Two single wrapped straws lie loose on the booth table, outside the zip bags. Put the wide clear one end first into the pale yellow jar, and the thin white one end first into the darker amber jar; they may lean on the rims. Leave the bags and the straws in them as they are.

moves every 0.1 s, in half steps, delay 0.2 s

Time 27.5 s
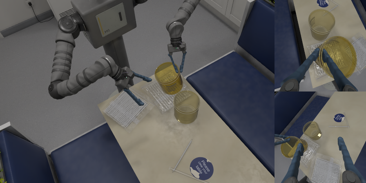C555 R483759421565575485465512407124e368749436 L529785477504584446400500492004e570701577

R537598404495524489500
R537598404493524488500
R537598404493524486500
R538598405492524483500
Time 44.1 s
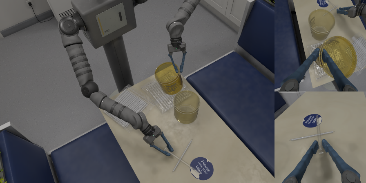C555 R506826371560562450439495421013e399772450 L529785477504584446400500492004e570701577

R501444506484470532500
R503446507482468534500
R503446507481468536500
R504446505480468535500
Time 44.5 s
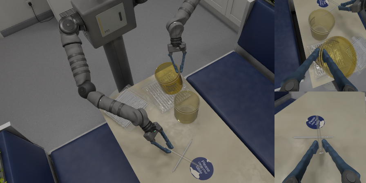C555 R507818372557567452452481415013e398767446 L529785477504584446400500492004e570701577

R504446505480468535500
R506446506480468535500
R506448506481470536500
R507450504480470537500
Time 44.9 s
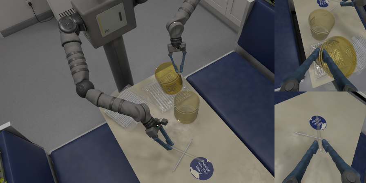C555 R507809373552572454473463411013e399757441 L529785477504584446400500492004e570701577

R507452504480470537500
R508452505480470535500
R508454505480470535500
R508456505481468536500
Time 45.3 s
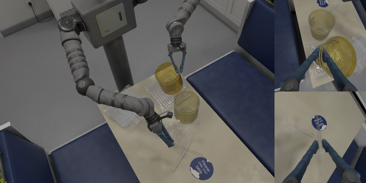C555 R508801373545577454497450414013e403748438 L529785477504584446400500492004e570701577

R511458505480468537500
R511460505480470537500
R513464506480470537500
R513466506481470536500
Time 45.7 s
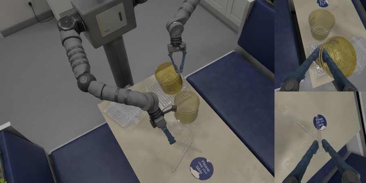C555 R510794374538579453523442422013e407739437 L529785477504584446400500492004e570701577

R514470507481470536500
R514474507480470535500
R514478507479470536500
R515482510480470537500
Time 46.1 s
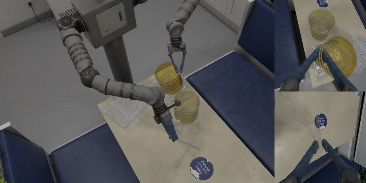C555 R512788375529581449550442436013e416730439 L529785477504584446400500492004e570701577

R515488510480470537500
R517494511481472536500
R515500510484474532500
R515504510487478527500
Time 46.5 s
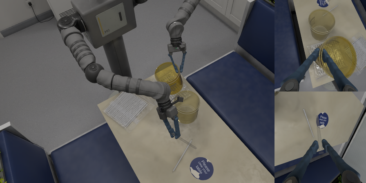C555 R515786377521580444571448453013e423725442 L529785477504584446400500492004e570701577

R516510513491484521500
R514512512494490513500
hold
R502504504498498503497
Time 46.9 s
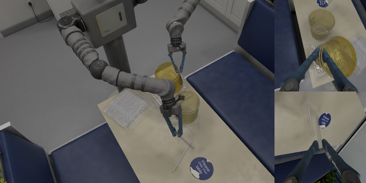C555 R517787379517579441582456464013e428725445 L529785477504584446400500492004e570701577

R500502500499498502497
hold
hold
hold
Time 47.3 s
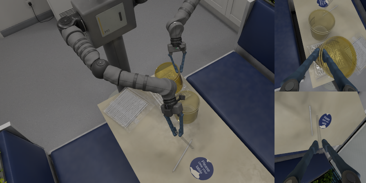C555 R518788379516579440583457466013e429725446 L529785477504584446400500492004e570701577

hold
R500506500
R499514502
R499522504
R499526509502500501500
R496520514
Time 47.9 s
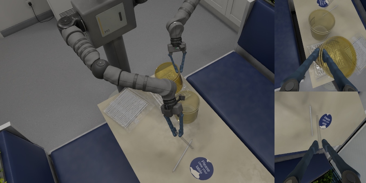C555 R518789379516579441583457466013e429725446 L529785477504584446400500492004e570701577

R493514517501500503500
R491506518501500503497
R488502518502500504500
R488498518502500504500
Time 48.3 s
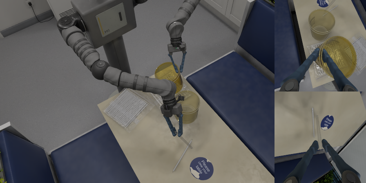C555 R517792382516579441584458465013e428727445 L529785477504584446400500492004e570701577

R486496517501500506500
R482496517501500506500
R479496517503500507500
R473496518502498508500
